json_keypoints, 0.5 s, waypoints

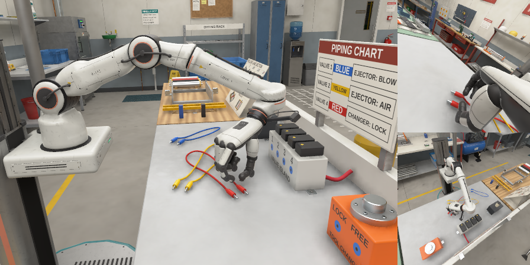R 625 -274 29, -12 -21 -97, -88 -44 20, 7, tips 25 46 155, 26 87 157, 9 62 106, -15 57 94, -31 55 84. Base. Camera 462 -1025 460, 7 94 -34, 100 -9 -3
{"arm": {"points": [639.7, -249.0, 145.9, 637.0, -267.9, 26.6, 613.5, -279.6, 32.0], "thumb": [24.6, 46.3, 154.8], "index": [25.6, 86.9, 156.7], "middle": [8.8, 61.9, 105.7], "ring": [-14.6, 56.7, 93.8], "little": [-30.7, 55.5, 84.2]}, "base": [0.0, 0.0, 0.000]}

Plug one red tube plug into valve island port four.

{"arm": {"points": [650.0, -247.6, 125.5, 648.0, -267.4, 6.4, 624.6, -279.0, 11.7], "thumb": [24.2, 45.8, 154.4], "index": [24.5, 86.9, 156.7], "middle": [8.7, 61.9, 105.2], "ring": [-14.7, 56.7, 94.0], "little": [-30.0, 55.5, 83.5]}, "base": [-0.2, -0.1, 0.000]}
